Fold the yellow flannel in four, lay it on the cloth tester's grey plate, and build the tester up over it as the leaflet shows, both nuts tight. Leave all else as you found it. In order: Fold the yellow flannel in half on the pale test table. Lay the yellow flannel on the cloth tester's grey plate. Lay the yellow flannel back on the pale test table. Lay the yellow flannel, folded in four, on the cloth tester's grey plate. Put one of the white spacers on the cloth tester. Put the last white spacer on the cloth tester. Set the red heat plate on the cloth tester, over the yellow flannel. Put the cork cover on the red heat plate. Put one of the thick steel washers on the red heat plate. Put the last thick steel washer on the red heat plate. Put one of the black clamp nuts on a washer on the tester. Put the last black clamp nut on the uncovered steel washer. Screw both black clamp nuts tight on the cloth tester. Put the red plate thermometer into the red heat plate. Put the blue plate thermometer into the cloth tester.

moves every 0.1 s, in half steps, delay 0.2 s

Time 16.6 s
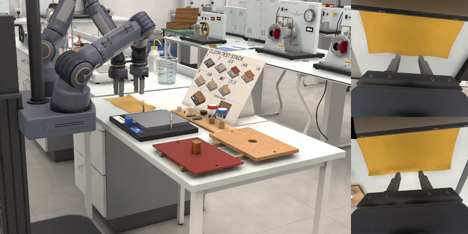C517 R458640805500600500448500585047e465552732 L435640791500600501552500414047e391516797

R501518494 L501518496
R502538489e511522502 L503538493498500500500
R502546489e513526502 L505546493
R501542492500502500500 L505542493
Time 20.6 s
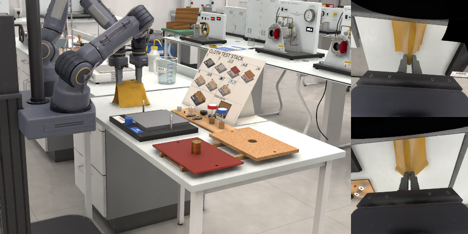C517 R458624803500600501449500586005e464546728 L436623790501600500551500414011e380512797

R479452473500532500500 L467454500500532500500
R476476470498536500500 L465476500500536502500
R478488468498538500500 L465488500500538502500
R476490468500538500490 L467490500500538500500
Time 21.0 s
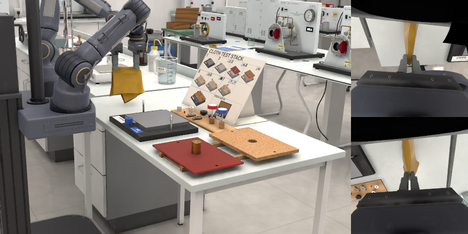C517 R454610800500600501466499594005e461538723 L430609791500600500534500406011e365509797

R476488468500536500500 L469490500500536500500
R473488466500538500500 L470488502500538500500
R473490466500538500500 L472488501500538500500
R472490469500538500500 L474490501500538500500
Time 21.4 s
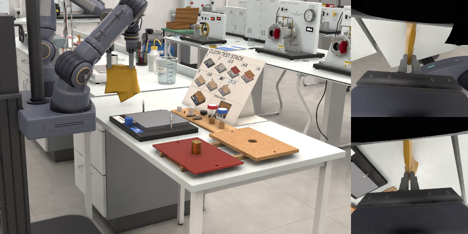C517 R449607793500600500493500600004e458531718 L424607791500600500507500400011e357508797

R469488467500538500500 L474490501500538502500
R468488467500538500500 L476488502500538500500
R469490467500538500500 L478488502500536500500
R470490469500538500500 L478490500500536500500
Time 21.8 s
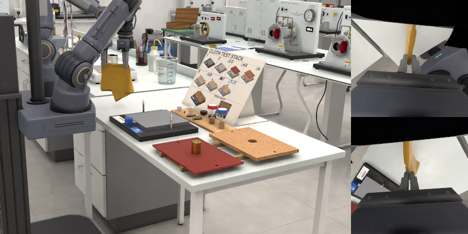C517 R443605787501600500522499598004e454525712 L418605792500600500478500402010e350508797

R466488470500538500500 L480490500500538500500
R464488470500538502500 L480488500500538500500
R464488468500538502500 L482488499500538500500
R464490470500536500500 L483488497500536500500
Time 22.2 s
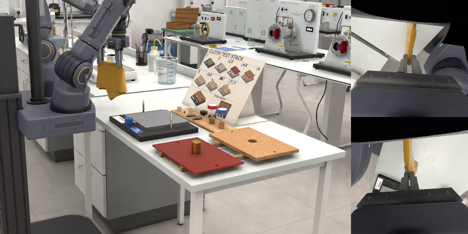C517 R436603780501600500549499587004e449520708 L414603793500600499452500412010e344509796

R460488471500538500500 L481488497502538500500
R458488473500538500500 L481490497502538500500
R458488471500538500500 L483488495500538500500
R461490475498536500500 L484488493500534500500
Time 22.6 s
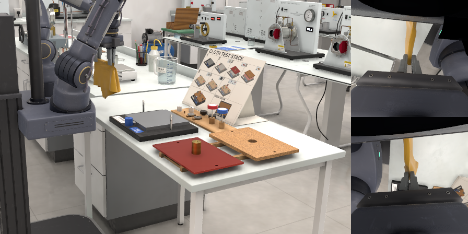C517 R428601774500600501571499570004e444516703 L410600793500600500429500430010e339509796

R468490480500528500500 L489490494500528500500
R477492486500518500500 L491494496500518500500
R488496492500510502500 L495496497500510500500
hold
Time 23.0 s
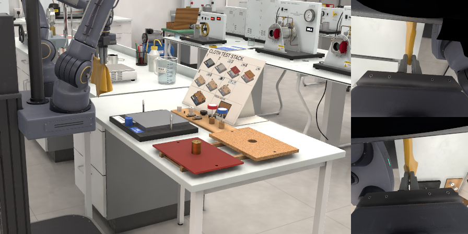C517 R420599770501600500585499552004e439512699 L407598792500600500414500448010e335510795

hold
hold
hold
hold
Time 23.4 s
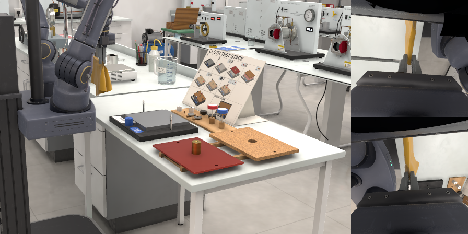C517 R420599769500600500587500550004e438512699 L407598792500600500413500451010e334510795

hold
hold
hold
B500498500
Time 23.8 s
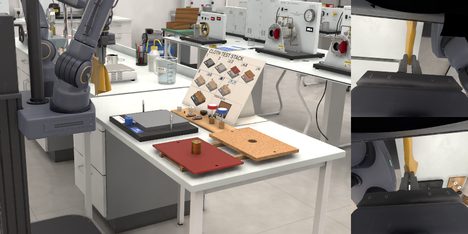C517 R420599769500600500587500550004e438512699 L407598792500600500413500450010e334510795

B500491500
B500481500
R501498492 B500471500
B500461500
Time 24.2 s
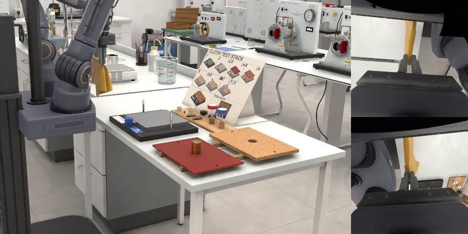C517 R420599768500600500587500550004e439512697 L408598790500600499413500450010e335510793

B501452500
B501445500
B501439499
B500436499
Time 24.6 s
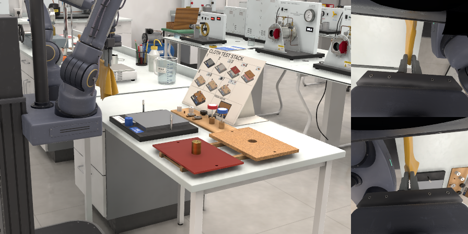C517 R430599752500600500587500550004e447512683 L417598774500600500413500450010e343510780

B500433500
B500431500
B501433500
B501436500
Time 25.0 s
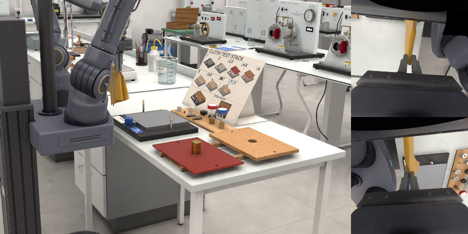C517 R444599727500600500587500550004e461512660 L431598750500600500413500451010e357510756

B501441500
B500445499
B500453499
B500461500
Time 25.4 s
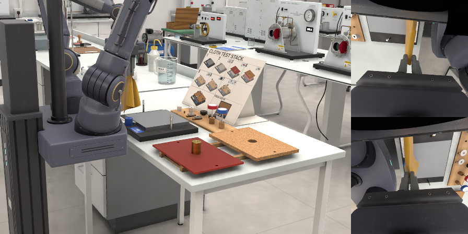C517 R458599704500600500587500550004e475512636 L445598727500600500413500451010e371510732

B501472500
B501482500
B500492500
hold
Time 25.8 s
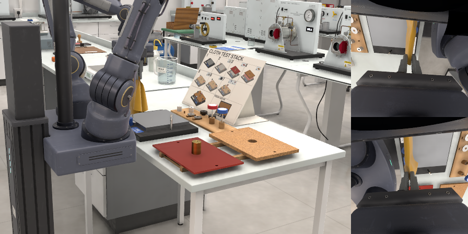C517 R466599690500600501587500549004e483512621 L453598713500600500413500451010e380510717

hold
hold
hold
hold
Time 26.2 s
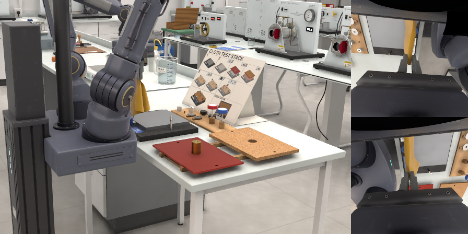C517 R466599690500600500587500549004e484512619 L453598713500600500413500451010e381510715

hold
hold
hold
hold
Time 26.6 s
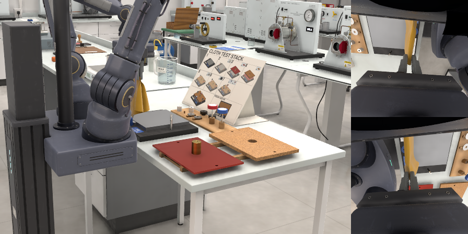C517 R466599690500600500587500549004e484512619 L454598712500600500413500451010e381510715

hold
hold
hold
hold
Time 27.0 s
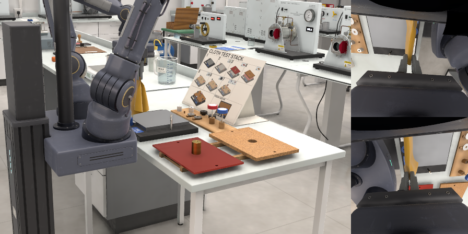C517 R466599690500600500587500549004e484512619 L454598712500600500413500451010e381510715

hold
hold
hold
hold
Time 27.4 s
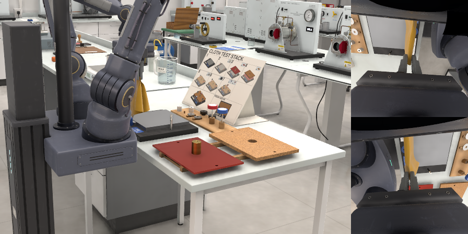C517 R466599690500600500587500549004e484512619 L454598712500600500413500451010e381510715

R493520495497500505500 L493520493497500505500
R488544490494498511500 L486544490494498511500
R488566490491498516500 L484566491491498516500
R493572493489498518500 L493570493489498518500
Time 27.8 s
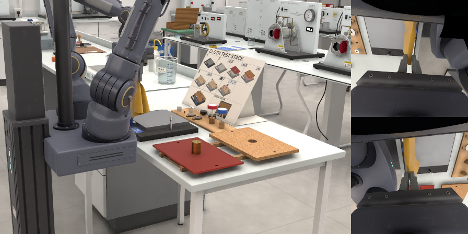C517 R465602689497600499587503550004e485512620 L453601712498600498413497451010e382510716

R523554512490498520500 L522554510490498520500
R554528531491500520500 L554530531489498518500
R572520539489500518500 L570520540489500518500
R573524541489500516500 L571522542491500518500
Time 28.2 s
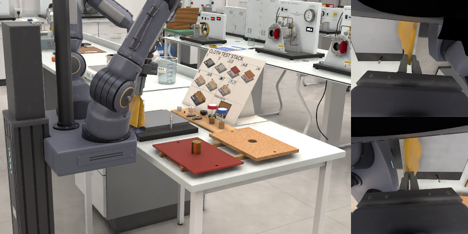C517 R467614691484598491584519550004e492518628 L455614713484598490415481450010e399509719

R566534539491500516500 L566532539493500516500
R561542533491500516500 L561542535490500514500
R556552530493500516500 L557552532490500514500
R553556531492500514500 L554558531492500514500
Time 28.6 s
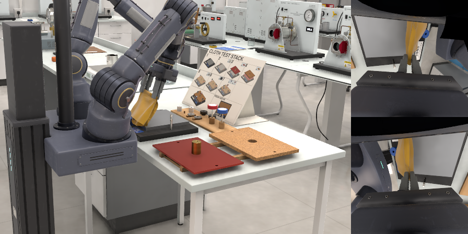C517 R483621700471594483581534548003e503530638 L470620722471594483419466452010e424514725

R552560529492500512500 L552560529494500513500
R550558527494500511500 L548556528494500511500
R541550523496500509500 L541548523496500509500
R529534515495500507530 L530534517497500507524
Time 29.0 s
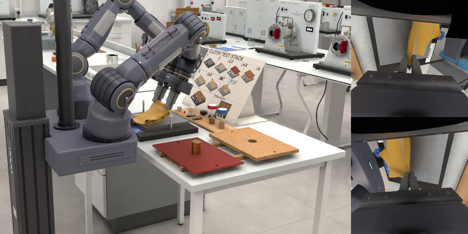C517 R495633706461589477576545546003e511545648 L482633729460589477424454455010e445527732

R516512507 L516514507
R505498503 L507498503500500500500
R500492500 L502492500
R502494500 L502494500
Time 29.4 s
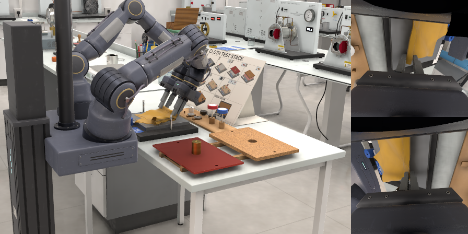C517 R501640710456586475574550544003e513557653 L488639732457587475426450456025e454538734

R511486506 L511486506
R523476512 L523476512
R530470517502500498500 L529468515502500498500
R532466517505500493500 L532464517505500493500
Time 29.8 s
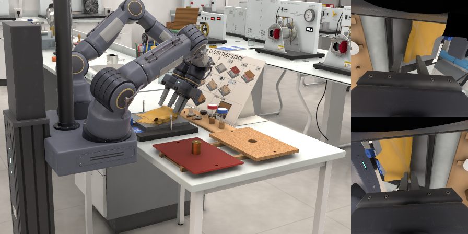C517 R503637711457587475574550545012e513557654 L490637734457587475425450456034e455538734

R529458515509500484500 L529458515509500484500
R525454514516500475500 L525454514514500475500
R523452512517500470500 L523454512517500470500
R525454512517500470500 L523454512519500470500
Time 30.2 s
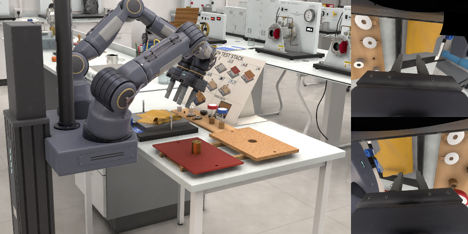C517 R510629715464591480578541547033e511554654 L497629737464591479422459454034e453536733

R520464510514500477500 L520462509514500477500
R513474506509500484500 L513474506509500484500
R507486503504500491500 L507488503504500491500
hold
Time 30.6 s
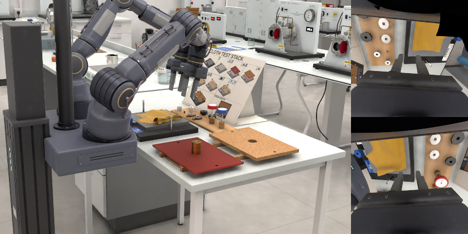C517 R514621717482598490584520550033e507543650 L502620740483598490416480450034e445527730

hold
R498502498504494497540 L486500492502494498466
R497506496505484495540 L471502485505486495500
R495508497507474493540 L456504480507480493500
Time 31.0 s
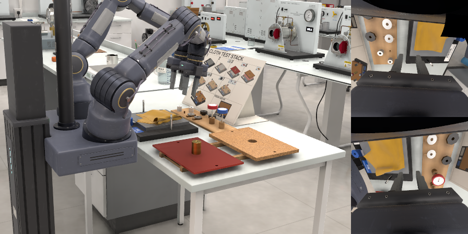C517 R515620718485599491584517551033e506542649 L502620740485599491415483449034e443525730

R495510497509468492540 L449506475508476490500
R495512497510466490540 L446506473508472490500
R495512497510464490540 L444508472508472490500
R494512499509464492540 L448508471507472493500
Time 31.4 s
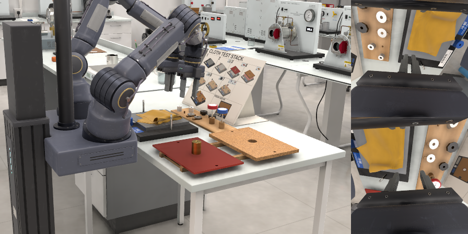C517 R514622718492600495573510568063e506540647 L492621736493600495424491436001e434519727

R492512501507462493500 L454508470507472495500
R488512502505462495500 L461510466505472495500
R486512503504462497500 L467512463504474497500
R486512503502462498500e511514502 L473512462502476500500
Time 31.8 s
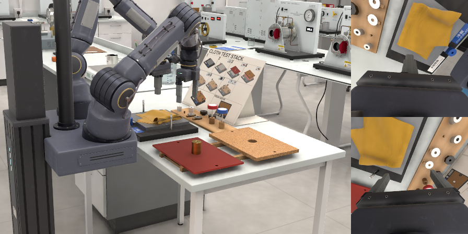C517 R513625718499600499552501586110e507538645 L482623730499600499439499421000e424513723

R486512503502462498500 L479512461500476500500
R484512503500462500500 L480512459500476500500
R483510505500462500500 L480512459500476500500
R485510505500464500500 L481512463500476500500
